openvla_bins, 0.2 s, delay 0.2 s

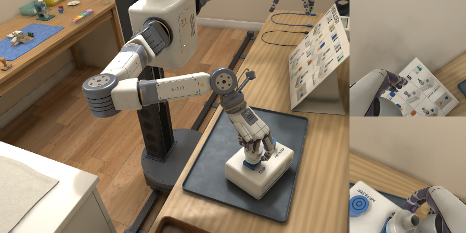R 224 91 857, 10 76 65, 68 43 -60, 62, tips 15 8 124, 24 85 126, 7 85 125, -10 41 65, -22 40 59. L 389 -359 1014, 10 76 65, -90 -20 38, 96, tips 15 12 123, 21 -106 124, 4 -106 125, -13 -107 122, -28 -104 102. Camera 796, -10 -76 -65

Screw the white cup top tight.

128 128 128 121 77 83 164 128 128 128 128 128 128 128 128 128 128 128 128 129 127 129 128 128 128 128 128 128 255 128 128 128 128 128 128 128 128 128 128 128 128 128 128 128
